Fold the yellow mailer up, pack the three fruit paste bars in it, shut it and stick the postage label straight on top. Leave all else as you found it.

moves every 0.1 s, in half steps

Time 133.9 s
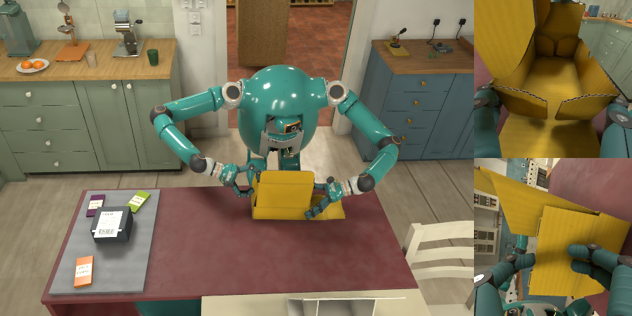C540 R520748507593536491463590476040t500470630i512525629m488530629e422716572 L566766505407537499498498600126t500584641i512419643m488420644e664748567

R513490502t500507497i500495499
R520478501501500501500t500504499i500498501
R527474500501500504500t500502499m500496501
R531482502500500506500t500501500i500501502
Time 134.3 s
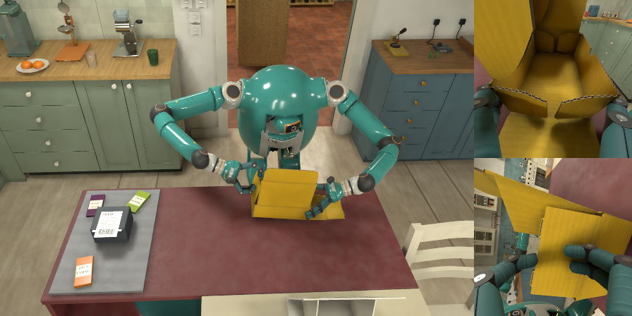C540 R522744506592538490461589476036t500472629i512521628m488529627e423713571 L566766505407537499498498600126t500584641i512418643m488420644e664748567

R534492502501502504500t500500499m500498503
R535502503503502503500i500502502
R538510504501500501500t500502499i500501501
R538516504t500499500i500507501m500502504
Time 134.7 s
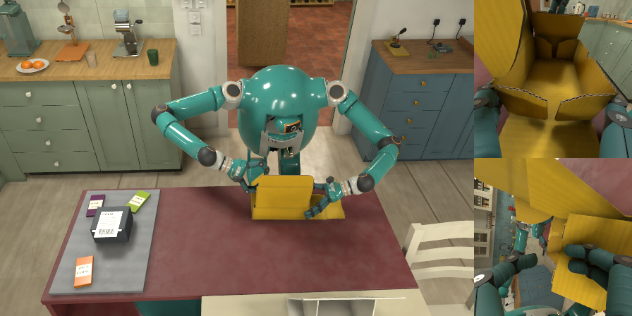C540 R528744507590542490457587476035t500472629i512522630m488526629e425712568 L566766506407537499499498600126t500583642i512419643m488420644e664749567

R523510501t500497501i500508501m500504503
Rm500504502
R504504502m500504502
hold
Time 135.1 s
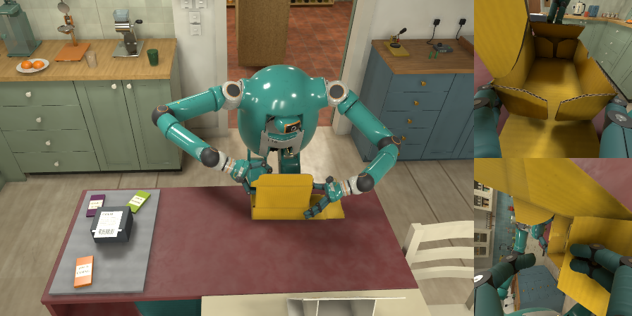C540 R530745507590541489457587476043t500469630i512530631m488529631e425713567 L565766506407537499499498600126t500583642i512419644m488420644e663748567

hold
hold
hold
hold
